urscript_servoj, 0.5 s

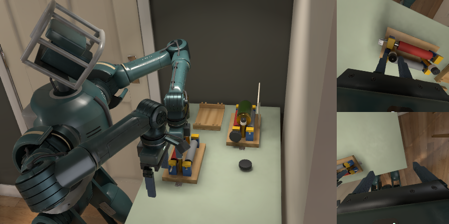R joints 131 49 -109 116 -60 92 -115, 367 -193 265, -2 -1 -100, -5 -100 1, 106. L joints 103 38 -103 124 96 -81 -89, 348 112 114, 0 0 -100, -11 99 0, 30. Torso joints 383. Base. Camera 635 -919 957, -25 81 -53, 97 23 -9
servoj([2.2950, 0.8503, -1.9012, 2.0179, -1.0400, 1.6028, -1.9989]) # right
rq_move(10) # right
servoj([1.7919, 0.6655, -1.7935, 2.1686, 1.6701, -1.4058, -1.5556]) # left
rq_move(186) # left
set_torso([0.383])
set_base([0.000, 0.000, 0.0000])

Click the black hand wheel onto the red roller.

servoj([2.1344, 0.5816, -1.9681, 1.7765, -0.9376, 1.4201, -1.5588]) # right
rq_move(110) # right
servoj([1.8610, 0.8888, -1.7610, 2.2491, 1.7374, -1.4886, -1.6953]) # left
rq_move(185) # left
set_base([0.000, 0.000, 0.0004])
